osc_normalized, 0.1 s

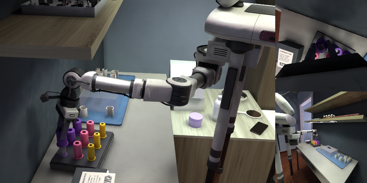R 619 575 927, 17 25 -95, 84 -54 1, 36. Base. Camera -20 1201 1555, 41 -79 -46, -88 -47 3

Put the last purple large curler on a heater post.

[-0.003, -0.001, -0.067, 0.000, 0.000, 0.000, 0.53, 0.000, 0.000, 0.000]
